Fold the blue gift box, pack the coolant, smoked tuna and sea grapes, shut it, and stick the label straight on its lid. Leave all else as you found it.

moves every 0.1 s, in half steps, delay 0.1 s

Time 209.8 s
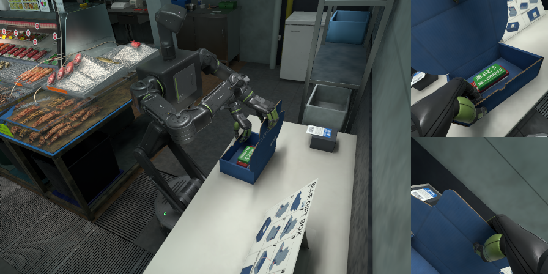C537 R552649464521597486589475462001t516540622i521557624m504557624r488558622l472560609e468618425 L528701508483597481425500567003t516465625i521446626m504446626r487444622l472443609e539667607

R501508498480500467500m500498500r500495500l500495500 Lt500488497i500503498m500500498
R506510494480500467500i500496499 Lt501487497i500503498m500500499
R517514487480500467500 Li499505498
R526518480478502467500e497528501 Lt501491497i499507497
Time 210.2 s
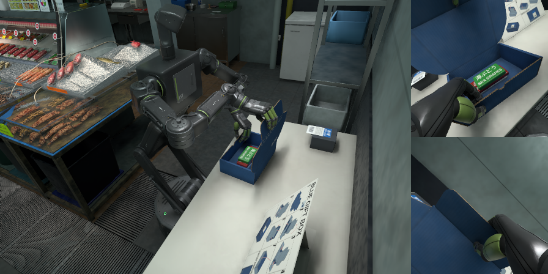C537 R554650463543586472580449467000t516541622i520556624m504554624r488554622l472556609e466623424 L527700508483597481425500567000t515461624i521446625m504447624r487450622l473448609e539667606

R531520477478502467500i500495498
R536526475478500467500
R545538467479500469500 Li500506498
R553550464479500469500e507546515 Lt501490497
